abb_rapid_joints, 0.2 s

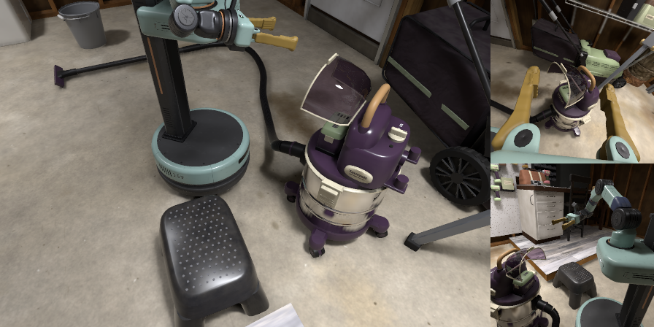R joints 67 51 93 68 88 35, 355 -167 753, 74 62 -25, 64 -77 -1, 100. Torso joints 477. Camera 508 -831 1038, -23 64 -73, 94 34 -1
MoveAbsJ [67.2,50.5,92.7,67.7,88.4,35.2], vmax, fine, tool0;
g_MoveTo 100.0;
Set_torso [476.7];

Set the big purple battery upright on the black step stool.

MoveAbsJ [60.9,48.6,88.1,73.0,88.3,42.5], vmax, fine, tool0;
